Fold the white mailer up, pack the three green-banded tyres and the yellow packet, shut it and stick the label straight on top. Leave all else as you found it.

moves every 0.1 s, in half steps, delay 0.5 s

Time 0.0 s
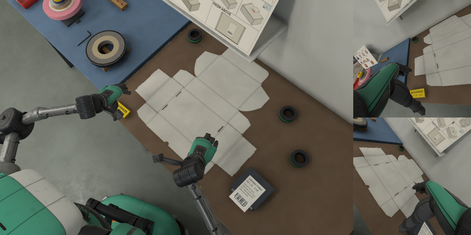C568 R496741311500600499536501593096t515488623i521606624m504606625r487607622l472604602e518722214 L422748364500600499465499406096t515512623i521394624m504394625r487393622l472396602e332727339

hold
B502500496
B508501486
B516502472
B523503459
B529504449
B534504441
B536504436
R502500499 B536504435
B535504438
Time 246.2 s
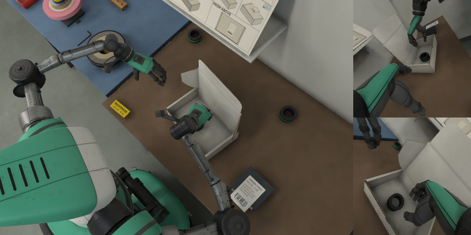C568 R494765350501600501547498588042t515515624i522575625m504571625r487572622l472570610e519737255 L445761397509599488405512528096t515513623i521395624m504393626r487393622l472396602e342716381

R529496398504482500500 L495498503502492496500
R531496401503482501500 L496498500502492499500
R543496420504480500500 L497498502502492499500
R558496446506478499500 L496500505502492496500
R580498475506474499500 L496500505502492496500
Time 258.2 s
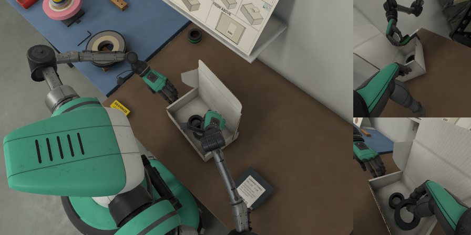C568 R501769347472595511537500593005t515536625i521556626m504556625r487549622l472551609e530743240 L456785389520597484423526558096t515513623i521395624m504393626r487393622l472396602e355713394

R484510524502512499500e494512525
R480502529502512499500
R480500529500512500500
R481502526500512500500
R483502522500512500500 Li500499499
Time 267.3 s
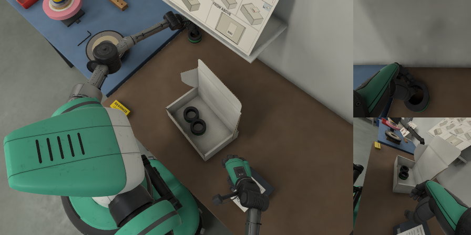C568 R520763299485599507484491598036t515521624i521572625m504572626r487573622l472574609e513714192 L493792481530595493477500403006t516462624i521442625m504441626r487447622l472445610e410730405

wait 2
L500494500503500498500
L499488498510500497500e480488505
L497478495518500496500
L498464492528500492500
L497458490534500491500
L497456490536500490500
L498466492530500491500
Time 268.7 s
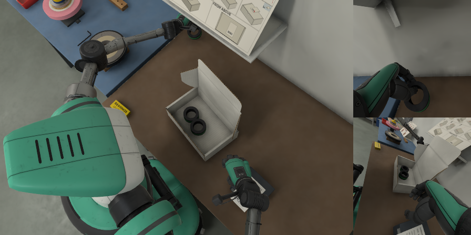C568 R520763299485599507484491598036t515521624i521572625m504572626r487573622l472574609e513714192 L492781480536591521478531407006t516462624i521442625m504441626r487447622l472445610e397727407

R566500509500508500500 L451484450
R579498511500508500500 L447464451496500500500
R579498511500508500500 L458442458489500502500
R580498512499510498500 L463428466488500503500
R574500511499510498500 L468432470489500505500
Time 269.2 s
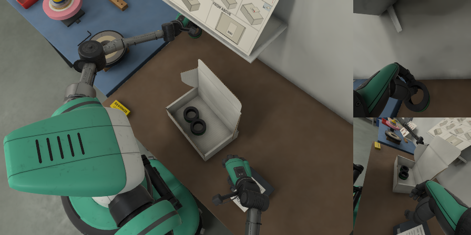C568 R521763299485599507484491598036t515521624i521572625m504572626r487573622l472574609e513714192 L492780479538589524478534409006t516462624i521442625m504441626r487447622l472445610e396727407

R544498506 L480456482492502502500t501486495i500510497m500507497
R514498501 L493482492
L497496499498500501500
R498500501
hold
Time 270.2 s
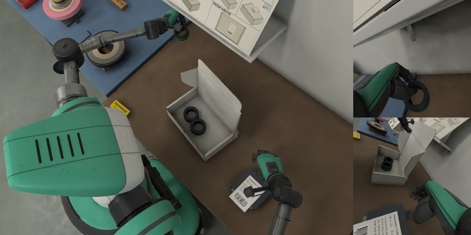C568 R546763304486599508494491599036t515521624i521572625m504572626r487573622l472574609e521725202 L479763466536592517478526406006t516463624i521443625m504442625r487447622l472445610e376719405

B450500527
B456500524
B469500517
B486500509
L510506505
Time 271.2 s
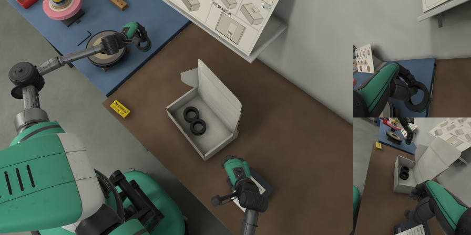C568 R520762299486599506483491598036t515521624i521572625m504572626r487573622l472574609e506725195 L435763453534592521488526404006t516463624i521443625m504442625r487447622l472445610e341719381

hold
hold
hold
L506498456495512503500
L515500413490522503500
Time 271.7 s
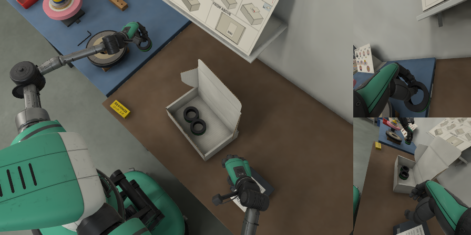C568 R520762299485599506483491598036t515521624i521572625m504572626r487573622l472574609e506725195 L436763453534592521488526404006t516463624i521443625m504442625r487447622l472445610e341719381

L519500397489526505500
L521500396487528506500
L520500399485528507500
L520502399485528507500
L519502397487528506500
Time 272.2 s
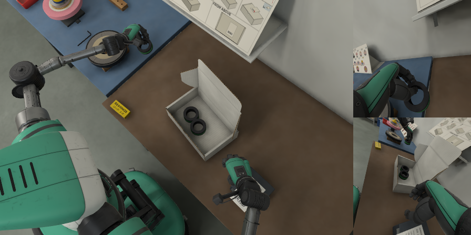C568 R521763300485599506483491598036t515521624i521572625m504572626r487573622l472574609e506725195 L438764447534593516482523404006t516463624i521443625m504442625r487447622l472445610e340719381

L521500396487528506500
L525500398490528506500
L530502400490528506500
L537502403490528503500
L542500407492528502500e533502515
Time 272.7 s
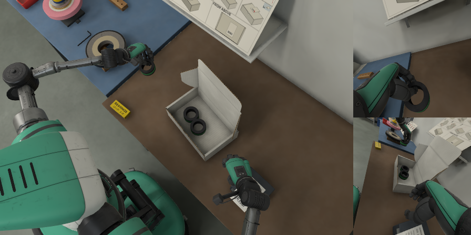C568 R521763300485599506483491598036t515521624i521572625m504572626r487573622l472574609e506725195 L444764419531595497458511410006t516463624i521443625m504442625r487447622l472445610e335717379

L550498409497526502500
L555498410498526501500
L560500414498524501500
L566498420500522500500
L573498423500518500500
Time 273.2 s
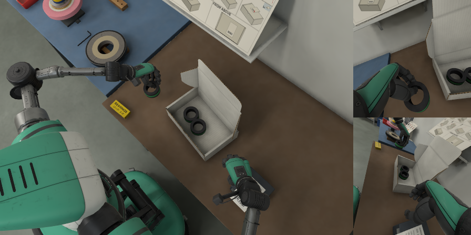C568 R521763300485599506483491598036t515521624i521572625m504572626r487573622l472574609e506725195 L452765392524595482437501423006t516463624i521443625m504442625r487447622l472445610e338718380

L576498428499516498500e594512508
L581498432499514498500
L583498436500512500500
L585498436500512500500
L585498436502510499500
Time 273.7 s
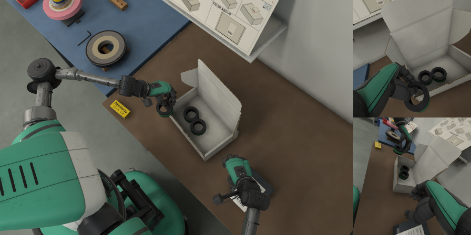C568 R521763300485599506483491598036t515521624i521572625m504572626r487573622l472574609e506725195 L469765369518595476421500439006t516463624i521443625m504442625r487447622l472445610e354722386

L582502438501510497500e592502474
L577510446499510498500
L562536467
L542566488500502500500
L524588502
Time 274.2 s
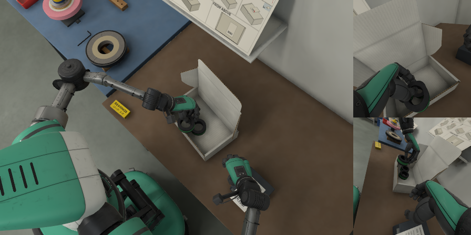C568 R521763300485599506483491598036t515521624i521572625m504572626r487573622l472574609e506725195 L491765351515595473414499449006t516463624i521443625m504442625r487447622l472445610e381725386

L512596509501500497500e502538487
L502582508
L500558504
L498532501
L498510501
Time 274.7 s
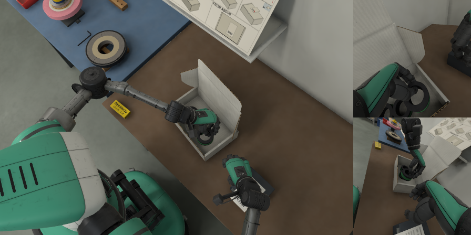C568 R521763299485599506483491598036t515521624i521572625m504572626r487573622l472574609e506725195 L508775342513595472411499455006t516463624i521443625m504442625r487447622l472445610e401729379

hold
hold
hold
hold
Lt501493498i500505498m500503499
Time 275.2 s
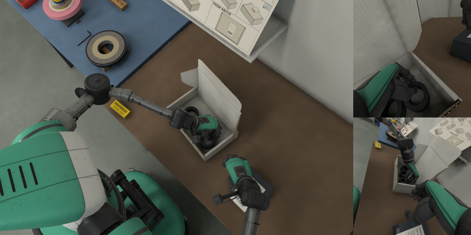C568 R521763300485599506483491598036t515521624i521572625m504572626r487573622l472574609e506725195 L509791342514595472411500455006t516463624i521443625m504442625r487447622l472445610e401737376

L503498501t499500500i500501500m500501500
L504498502t500501500i500499500m500499500r500499500l500499500
L504498502t500501500i500498500m500498500r500498500l500498500
Lt500501500i500497500m500497500r500497500l500497500
L503492501t500502500i500497500m500497500r500496500l500496500
L499458498t500508500i500492500m500492500r500489500l500492500
L492420495t500513500i500488500m500488500r500486500l501484500
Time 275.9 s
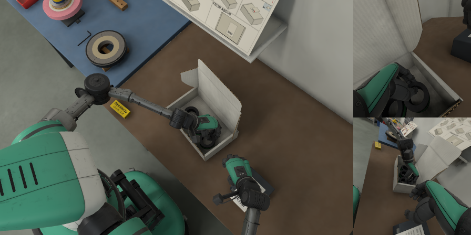C568 R521763300485599506483491598036t515521624i521572625m504572626r487573622l472574609e506725195 L509791343514595472411500455007t516464624i521442625m504441626r487447622l472445610e401737376

L483402492t500517500i500484500m500486500r500483500l500484500e494456518
L472402489t500518500i500483500m500485500r500482500l500481500e489454521
L455424504497500499500t500515500i500485500m500485500r500486500l501485500e466468525
L439450523493500497500r500487500e436482530
L421474543491498496500
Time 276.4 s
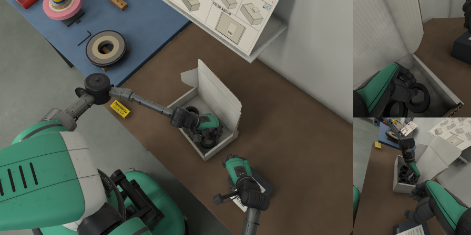C568 R521763300485599506483491598036t515521624i521572625m504572626r487573622l472574609e506725195 L510785343514595472411500454020t515470625i521435625m504434626r487439622l472438610e401734377

L409492555488496496500l500497499
L406502562486496497500l499497499
L407502563487498494500
L407502563487496494500
L408502565488494496500e380474491
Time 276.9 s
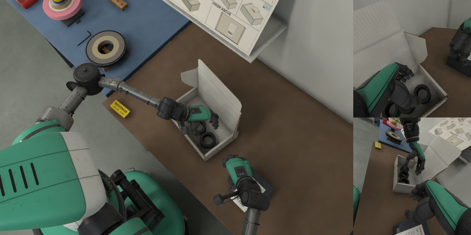C568 R521763299485599506483491598036t515521624i521572625m504572626r487573622l472574609e506725195 L501765343516594471411501454062t515492625i522414626m504414626r487417622l473413610e393727382

L414502571491490496500
L422502576492484498500
L429502580495478499500
L434500584497474499500
L434500584498470501500
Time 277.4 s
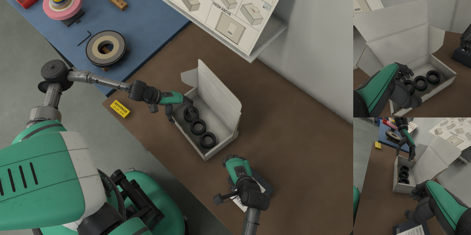C568 R521763300485599506483491598036t515521624i521572625m504572626r487573622l472574609e506725195 L476764359523590462413501451065t515493625i521413626m504413626r487412622l472410609e361726386

L429504576500468500500
L419514547500474500500
L408524514501484502500
L404534488501492502500
L404542477e433460433
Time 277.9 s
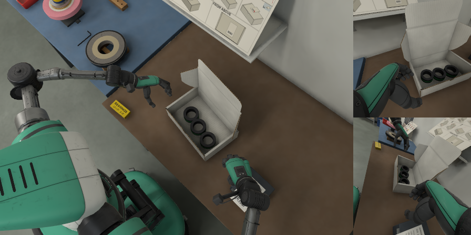C568 R521763300485599506483491598036t515521624i521572625m504572626r487573622l472574609e506725195 L456764379532587462423501437065t515493625i521413626m504413626r487412622l472410609e336718379

L404546474
L406546473
L407548470
L413542473498502501500e479452450
L446526484
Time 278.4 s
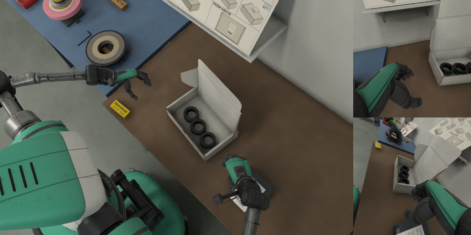C568 R521763300485599506483491598036t515521624i521572625m504572626r487573622l472574609e506725195 L433769389539587469437501422065t515493625i521413626m504412626r487412622l472410609e318709366

L481510495
hold
hold
L502522496503500505500t500498500i500502500m500503500r500502500l500504500e500522507
L503544493507500508500t500493500i500508500m500508500r500508500l500510500e498544513
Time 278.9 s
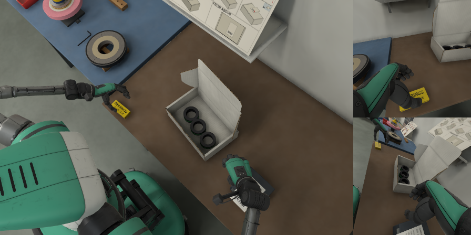C568 R521763300485599506483491598036t515521624i521572625m504572626r487573622l472574609e506725195 L408781381539587469437500422065t515493625i521413626m504413626r487412622l472410609e307696349

L502542496t500489500i500511500m500512500r500512500l500513500e500542512
L502528499t500490500i500511500m500512500r500512500l500513500
L500514500501500502500t500490500i500512500m500513500r500512500l500506500
L500504500t500490500i500506500m500506500r500506500l500506500
Lt500497500i500506500m500501500r500506500
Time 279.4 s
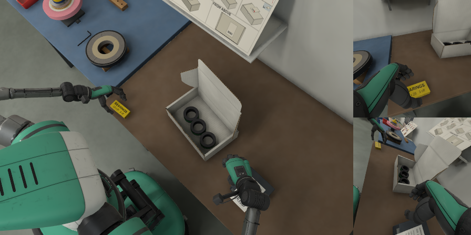C568 R521763300485599506483491598036t515521624i521572625m504572626r487573622l472574609e506725195 L405784380537588469437500423065t515493625i521413626m504413626r487412622l472411609e307697348

L499502498t500495499i499503499m500502499r500506500l500506500
Lt501489497i499507498m500505498r500502499
Lt501482496i499509498m500506498r500503499
Li500508498l501501500
Lt500481496i500510498m500506499r500501500
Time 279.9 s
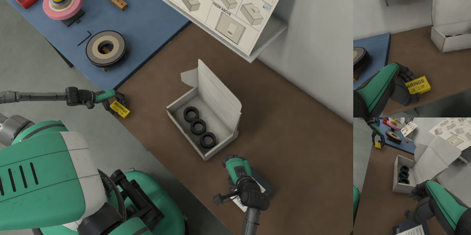C568 R521763300485599506483491598036t515521624i521572625m504572626r487573622l472574609e506725195 L406791379535589471436500423037t515481625i522429626m504429626r487429622l472427609e306703350

hold
hold
hold
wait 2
L500498500
L500470500
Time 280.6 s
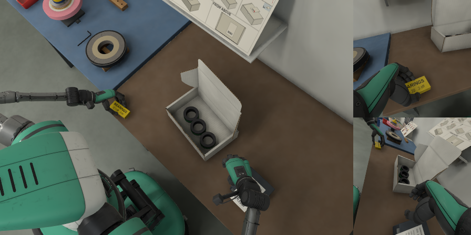C568 R521763300485599506483491598036t515521624i521572625m504572626r487573622l472574609e506725195 L406791379535589471436500423035t516480625i521430625m504430626r488430622l473432609e306703350

L500440500t499484496i500508498m501505498l499500500
L499448498t499486497
L501478497t499484496
Lt499482496i500509498l501501500
Lt500481496
L504496502
L537480510l500501500
L574464521
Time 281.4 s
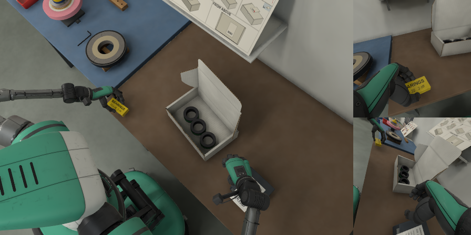C568 R521763300485599506483491598036t515521624i521572625m504572626r487573622l472574609e506725195 L405783379535589471437500423035t516480624i521430625m504430625r487430622l472431609e306697347

L594454527
L598452530
L597452528
L594452525
L596458516502506499500
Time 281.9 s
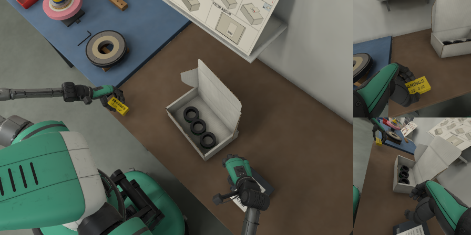C568 R521763300485599506483491598036t515521624i521572625m504572626r487573622l472574609e506725195 L409781380535589471436500423035t515480624i522430625m504430625r487430622l472431609e307698349

L598466504502512499500
L587480470502520499500
L574492436502528499500
L564498417502532499500e563520530
L562498413500532500500e566518528
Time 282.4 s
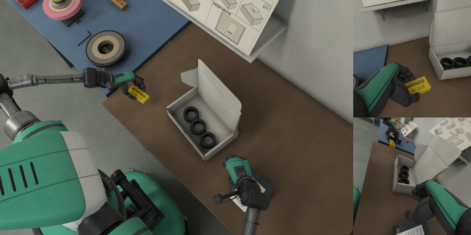C568 R521763300485599506483491598036t515521624i521572625m504572626r487573622l472574609e506725195 L434769388535589470436499423035t515480624i522430625m504430625r487430622l472431609e320710368

L570496418500532500500e578520528
L575498424500532500500e589524523
L583500429499530498500e598524518
L587498435501530497500e605520511
L587506447500528500500e605518504
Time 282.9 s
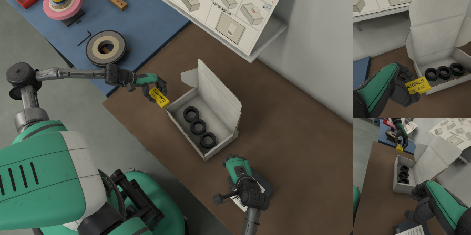C568 R521763300485599506483491598036t515521624i521572625m504572626r487573622l472574609e507725195 L457765378528589464422500438035t515480624i522430625m504430625r487430622l472431609e339719381

L586514460500522500500
L567544483501514497500
L541572506
L518576515
L505560509500498500500
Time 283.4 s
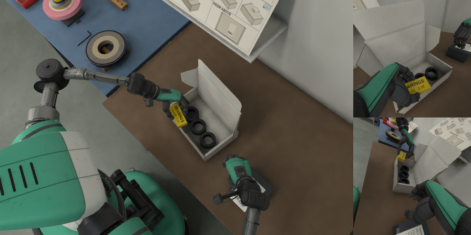C568 R521763300485599506483492598036t515521624i521572625m504572626r487573622l472574609e506725195 L478765358516589458407500464035t515480624i522430625m504430625r487430622l472431609e364725387

L499536503
hold
hold
hold
hold
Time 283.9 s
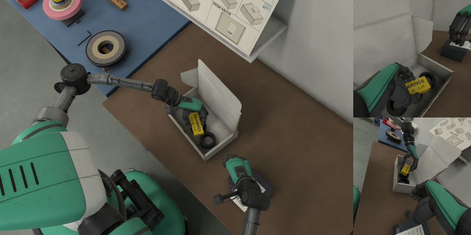C568 R521763300485599506483491598036t515521624i521572625m504572626r487573622l472574609e507725195 L493777354511589456403500475035t515480624i522430625m504430625r487430622l472431609e381732384

hold
R500498500508504505500t500496500i500505500m500505500r500505500l501505500 Lt500490498i500505499m500503499
R502498499512508509500t500492500i500508500m500508500r500508500l501508500 Lt500499500i500501500m500501500r500501500l500501500
R502500496514508512500 Lt500501500i500499500m500499500r500499500l500499500
R501498497516508511500i500504500l500504500 Lt500501500i500498500m500498500r500498500l500498500
R502498499516508511500 Lt500501500i500497500m500497500r500497500l500497500
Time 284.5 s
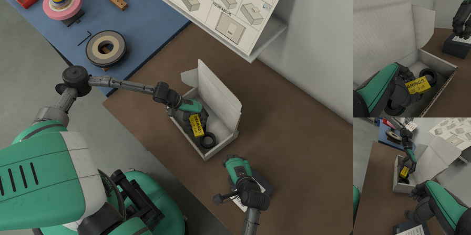C568 R521763300485599506483491598036t515521624i521572625m504572626r487573622l472574609e506725195 L493782354511589456403500475035t515480624i522430625m504430625r487430622l472431609e381734384

R500500500516508511500 L498492501t500502500i500497500m500497500r500496500l500496500
R502500499516508511500 L497458499t500507500i500492500m500491500r500490500l500489500
R502498499514508512500 L495424499t500504500r500492500e495466510
R503498501514508512500 L481412507501502495500l500492500e475462513
R504496507516508511500 L464418517503504486500i499498500e449470512
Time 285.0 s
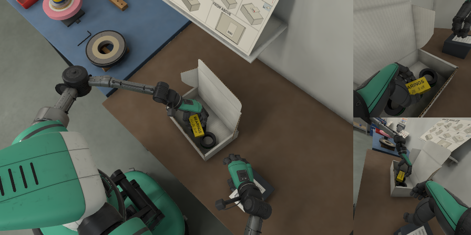C568 R521762300477596519491479597052t515513624i521580625m504580626r487581622l473583609e504723191 L493782354511589456403500475039t515483624i522429625m504429626r487429622l472430609e381734384

R507492515515508510500 L440434532504504476500
R511488522513508511500 L418450543503506470500
R514482531513508511500 L410458548503508466500
R517480536513508511500 L413462553502508464500
R522478540513508511500 L425468565496510467500
